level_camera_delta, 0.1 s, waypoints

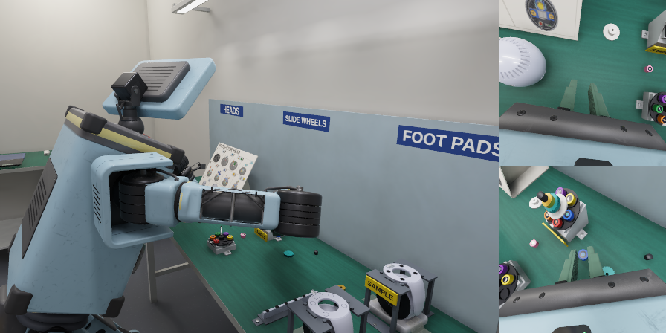R 108 508 1066, 9 71 69, 99 -1 -12, 19. L -195 484 1296, 45 87 21, 43 0 -90, 23. Base. Camera 578, 0 24 97, 100 -1 0

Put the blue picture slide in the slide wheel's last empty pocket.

R474497497501489501494 L500500499 B500501500
